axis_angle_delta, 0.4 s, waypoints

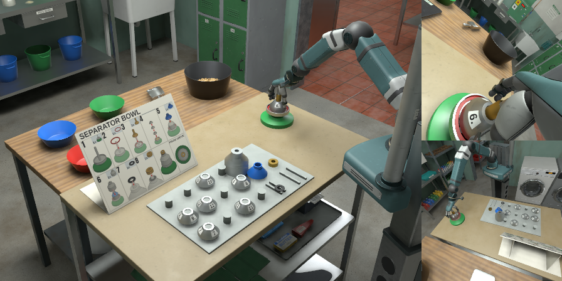R 736 72 98, 0 0 -100, 100 9 0, 77, tips 16 1 125, 23 92 125, 7 93 125. Base. Camera -883 1121 1158, 76 -34 -55, -41 -91 0

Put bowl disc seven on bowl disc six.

position: -1.3 1.3 3.0; rotation: -0.42 -0.91 -0.02 0.5; gripper: 7.7; thumb: 0.0 0.0 0.0; index: 0.0 0.0 0.0; middle: 0.0 0.0 0.0
base: 0.0 0.0 0.0
